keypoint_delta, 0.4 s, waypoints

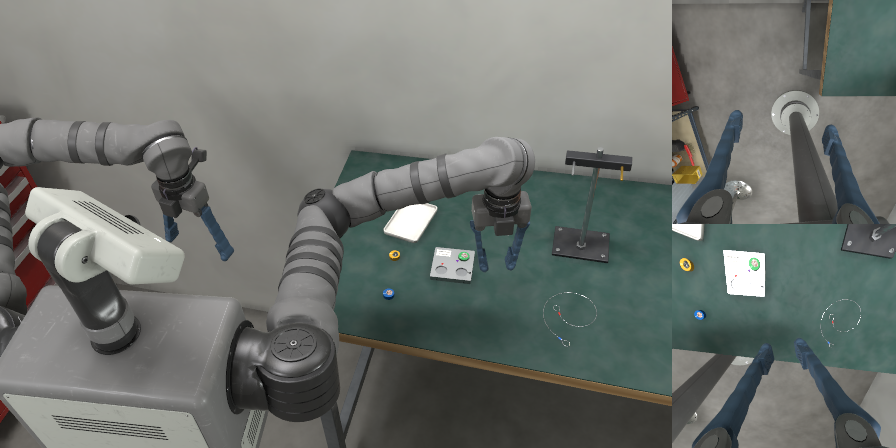R 202 1017 899, 0 100 -1, 100 0 -1, 34. L -388 962 958, 0 100 0, 89 0 -46, 124. Camera 1180, -8 70 71, 99 11 0

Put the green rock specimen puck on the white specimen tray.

R462605647500499500500499505 L499500500
